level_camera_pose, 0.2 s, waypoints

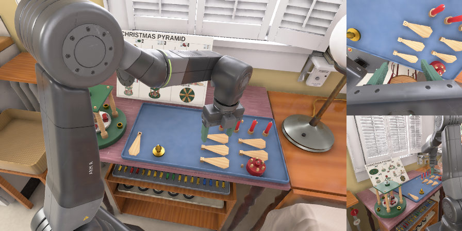R 147 510 427, -2 100 -1, 96 2 29, 78. Base. Camera 643, 1 70 71, 100 -1 0
R537628357498600499596502529078 B500500500

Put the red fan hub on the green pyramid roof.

R552631352499600499596501529078
